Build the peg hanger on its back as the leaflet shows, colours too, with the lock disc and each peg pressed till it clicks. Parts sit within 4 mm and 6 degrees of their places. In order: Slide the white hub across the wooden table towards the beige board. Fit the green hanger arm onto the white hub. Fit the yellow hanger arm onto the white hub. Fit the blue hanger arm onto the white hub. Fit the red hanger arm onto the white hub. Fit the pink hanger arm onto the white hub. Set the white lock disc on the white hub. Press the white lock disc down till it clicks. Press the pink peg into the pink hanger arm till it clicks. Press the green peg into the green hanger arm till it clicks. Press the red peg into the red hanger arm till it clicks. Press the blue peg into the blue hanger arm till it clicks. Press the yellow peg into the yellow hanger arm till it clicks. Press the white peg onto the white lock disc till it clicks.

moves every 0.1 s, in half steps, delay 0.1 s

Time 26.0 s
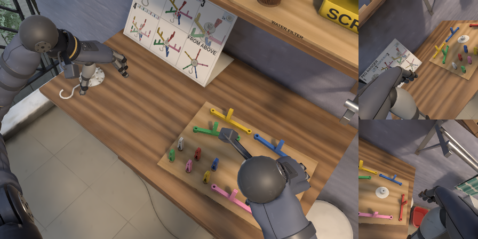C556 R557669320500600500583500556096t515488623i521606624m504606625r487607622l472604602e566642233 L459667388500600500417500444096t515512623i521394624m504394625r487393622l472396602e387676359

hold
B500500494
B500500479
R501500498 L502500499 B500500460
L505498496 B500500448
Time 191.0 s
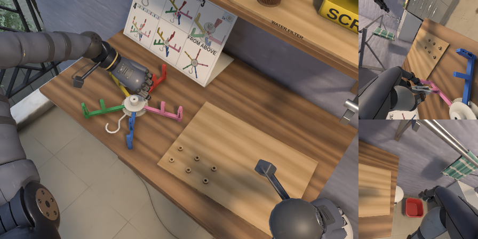C556 R570669299500600500591500540096t515488623i521606624m504606625r487607622l472604602e564642213 L477709417533589530422508562000t521455623i522428627m506465572r490460566l479461560e402629366

L451542551
L473538527
L491524511501500502500
hold
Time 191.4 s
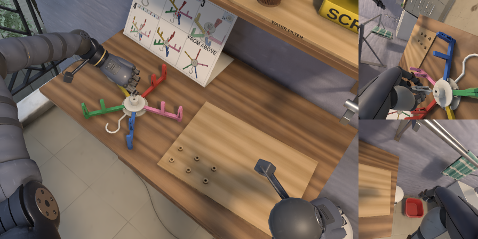C556 R570669300500600500591500540096t515488623i521606624m504606625r487607622l472604602e564642213 L470717424534589530423508563000t521455623i522428627m506465572r490460566l479461560e403636368

L500500500501500502500
hold
hold
L499504498500496500500
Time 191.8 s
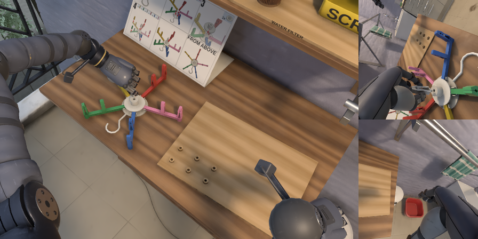C556 R570669299500600500591500540096t515488623i521606624m504606625r487607622l472604602e563642213 L469717424533589530423507563000t521455623i522428627m506465572r490460566l479461560e404637368

L499510498500492500500
L500510500
L500506500
L500504500
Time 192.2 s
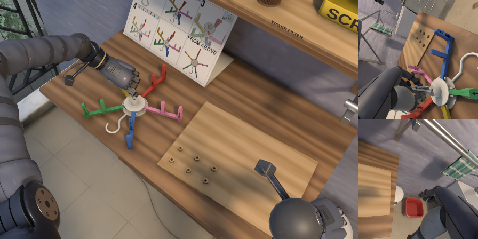C556 R570669299500600500591500540096t515488623i521606624m504606625r487607622l472604602e563642213 L469719424532589531421507561000t521455623i522428627m506465572r490460566l479461560e403636368

L500504500
hold
hold
L500506500500504500500
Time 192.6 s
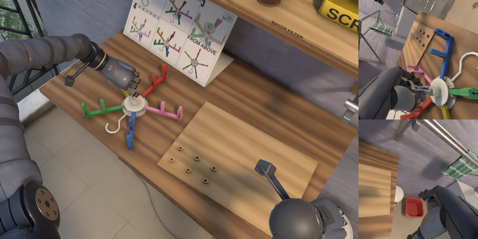C556 R570669299500600500591500540096t515488623i521606624m504606625r487607622l472604602e563642213 L469719424532589531421507561000t521455623i522428627m506465572r490460566l479461560e403637368

L500510500501506502500
L501512502501506502500
L501512502
Lt500502500
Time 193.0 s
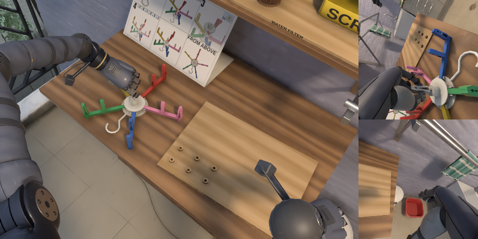C556 R570669299500600500591500540096t515488623i521606624m504606625r487607622l472604602e563642213 L470720425533589531423507563000t521454623i522428627m506465572r490460566l479461560e404638369

hold
Lt500503500
L498510501
L498512501t501500500
L496514501t500499500i500504499
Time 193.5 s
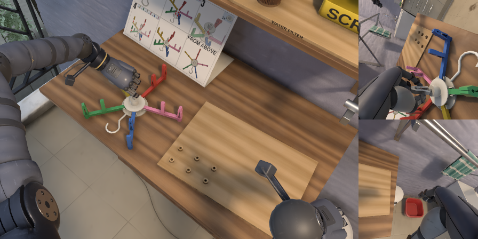C556 R570669299500600500591500540096t515488623i521606624m504606625r487607622l472604602e564642213 L470720424533589530423507563000t520458623i522429627m506465571r490460566l479461560e404639369

L496520501t500498500
L496524501
L496526501t500497500
L494530502t500496499i500503500m500500501
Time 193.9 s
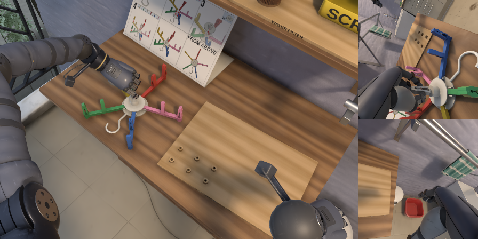C556 R570669299500600500591500540096t515488623i521606624m504606625r487607622l472604602e564642213 L470720424534589531423507563000t521457623i522429626m506465570r490460566l479461560e404639369

L495534504t501495499i500504500
Lt501494498
hold
Lt501496498
hold
Lt502510502i500495500
Lt504516504
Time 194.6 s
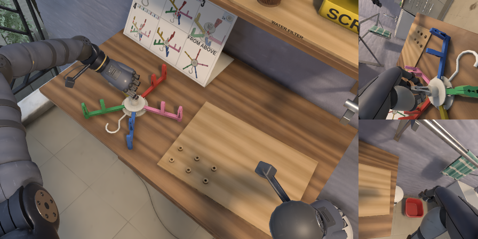C556 R570669299500600500591500540096t515488623i521606624m504606625r487607622l472604602e564642213 L470721424534589531423508563000t521456623i522428627m506465570r490460566l479461560e404640369

Lt504516504i500495500
Lt501504501i500496500m500500501
Lt498495499i500499500m500500501
Lm500500501
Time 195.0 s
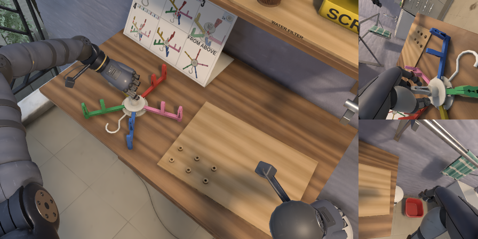C556 R570669299500600500591500540096t515488623i521606624m504606625r487607622l472604602e563642213 L470721424534589531423508563011t524470627i522422627m506465570r490460566l479461560e404640369

Lt499495499i500501500m499500500
hold
hold
hold
L498514501m500500501
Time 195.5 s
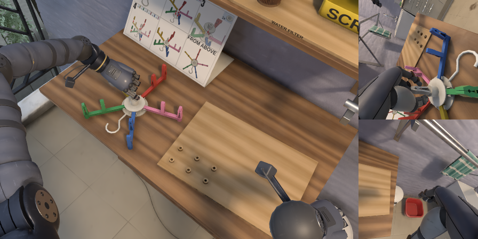C556 R570669299500600500591500540096t515488623i521606624m504606625r487607622l472604602e563642213 L470721424534589531423508563005t523463625i522423627m506465570r490460566l479461560e404640369

L498498501
L501476502
L499448502
L487416506t499500500i500499500
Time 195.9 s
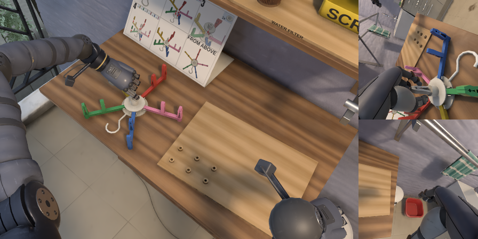C556 R570669300500600500591500541096t515488623i521606624m504606625r487607622l472604602e563642213 L469720425533590530423507563004t523463625i522423627m506465571r490460566l479461560e404638369

L475398514500496500500i499497500
L465406523504478505500i499497499
L460426527505464509500t499500499i499497499
L461446524502468508500
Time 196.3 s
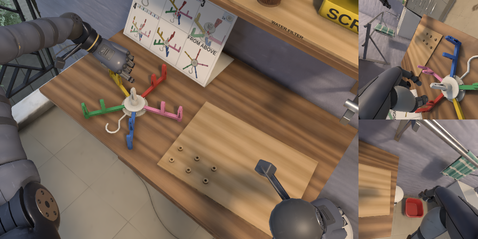C556 R570669299500600500591500540096t515488623i521606624m504606625r487607622l472604602e563642213 L463699429527590535417503555006t522463625i521420626m506465571r490460566l479461560e400622363

L469458520502480506500t499500500i500500499
L483478512i500501499
Lt500499500i500502499
L501502502t500499500i500501500
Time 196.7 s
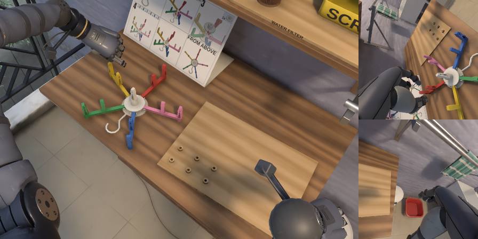C556 R570669299500600500591500540096t515488623i521606624m504606625r487607622l472604602e563642213 L458692432519590539410500544006t521463625i521420625m506465571r490460566l479461560e400617361

hold
hold
hold
hold
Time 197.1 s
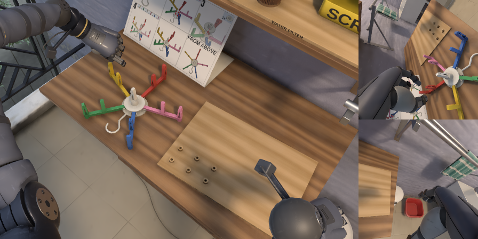C556 R570669299500600500591500540096t515488623i521606624m504606625r487607622l472604602e563642213 L458692432519590539410500544004t521462625i521421625m506465571r490460566l479461560e400617361

hold
hold
hold
hold
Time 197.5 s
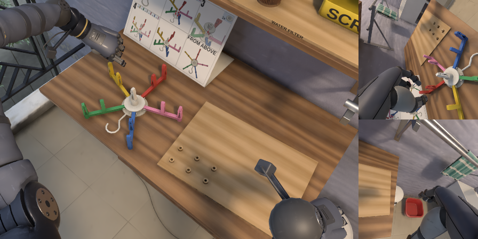C556 R570669299500600500591500540096t515488623i521606624m504606625r487607622l472604602e563642213 L458692432519590539410500544004t521462625i521421625m506465571r490460566l479461560e400618361

hold
hold
hold
hold
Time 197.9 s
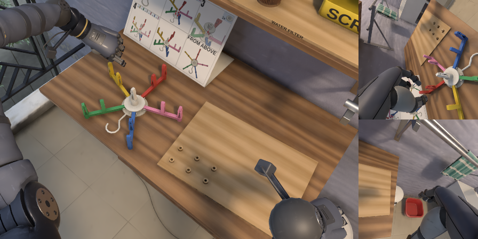C556 R570669299500600500591500540096t515488623i521606624m504606625r487607622l472604602e563642213 L458692432519590539410500544004t521462625i521421625m506465571r490460566l479461560e400618361

done
